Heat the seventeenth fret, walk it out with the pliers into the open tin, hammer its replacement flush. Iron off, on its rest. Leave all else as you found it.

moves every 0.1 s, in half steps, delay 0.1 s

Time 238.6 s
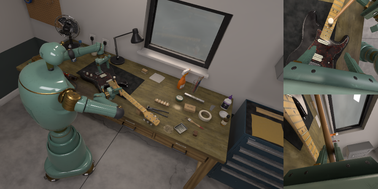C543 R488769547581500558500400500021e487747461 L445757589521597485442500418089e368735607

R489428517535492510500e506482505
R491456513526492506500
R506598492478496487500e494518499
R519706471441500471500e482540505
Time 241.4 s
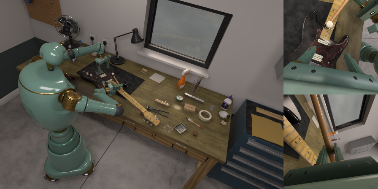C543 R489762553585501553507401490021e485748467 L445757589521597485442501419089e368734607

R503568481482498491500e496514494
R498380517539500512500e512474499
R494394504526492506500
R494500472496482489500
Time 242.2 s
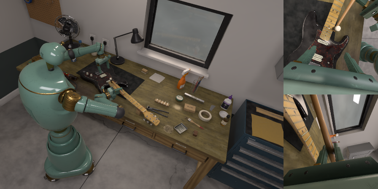C543 R489771547580500560500400500021e487746461 L445757589521597485442500419089e368735607

hold
R500494500504502502500
R500466513513514509500
R501438525526528515500e480534541
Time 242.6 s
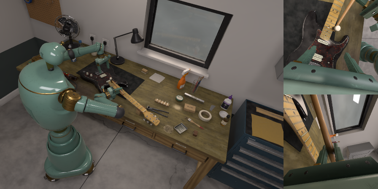C543 R489769548581500559501400499021e487746461 L445757589521597485442500418089e368735607

R501424530531534519500
R500450522522532515500
R503592488476518495500e470550516
R504702460439504479500e479542488
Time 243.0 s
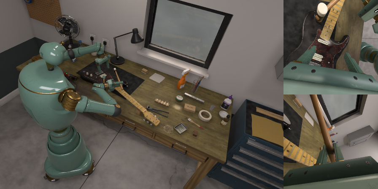C543 R490760553592502539509402483021e481755471 L445757589521597485442500418089e368735607

R500548487487500494500e497508492
R496352527547500518500e508476515
R496458509510500507500e505490503
R500644469455498482500e491522487
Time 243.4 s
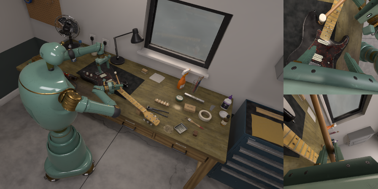C543 R490762552592503538509401486021e480757471 L445757589521597485442500418089e368734607

R502538487490498493500e499506493
R498350526548500517500e511476514
R496456507512500508500e504492502
R500648469454498484500e488526488
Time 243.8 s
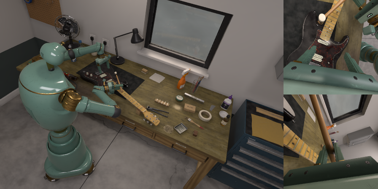C543 R490762552592502539508401486021e480757471 L445757589521597485442500419089e368735607

R503566484482498491500e495510493
R500384518538500514500e510478507
R493394505527494509500
R493500474495486491500
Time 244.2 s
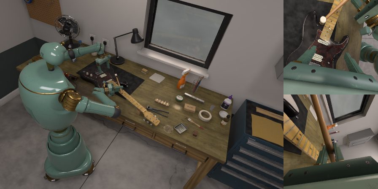C543 R490765551592503539507401489021e480757470 L445757589521597485442500419089e368734607

R502538470485488486500
hold
R499502497
hold
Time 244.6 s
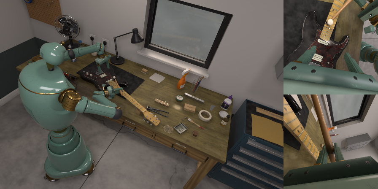C543 R490770547589500545501400498021e483754465 L445757589521597485442500419089e368735607

R497494501504498502500
R495470506515496505500
R492442512527494509500
R488424516533494510500e507482508
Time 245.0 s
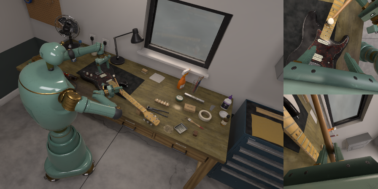C543 R489766548588499547504400491021e483754465 L445757589521597485442500418089e368735607

R490450511526494506500
R505594489478498489500
R517706470440500473500e485536495
R503552490486498493500e498504499
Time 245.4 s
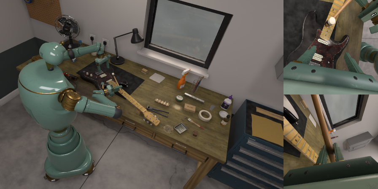C543 R489773548587498549501400493021e483753465 L444757589521597485442500418089e368734607

R488354521543498521500e514470503
R496454505510500507500e505488498
R509644473457502479500e487528500
R504538491490500493500e496510498
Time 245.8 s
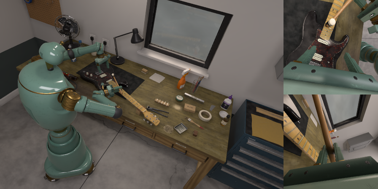C543 R488774548587498550501400494021e484752465 L444757589522597485442501418089e368734607

R489352522545498522500e513474502
R495456506510500507500e505488498
R508642475459500480500e485528499
R504538491492500494500e497508496
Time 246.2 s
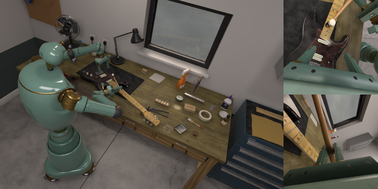C543 R488774548587497550501400494021e484752465 L444757589522597485442501418089e368734607

R489330523552498526500e515470505
R480316523554496526500e515464505
R487446500518494504500
R511628478466498479500e495518487
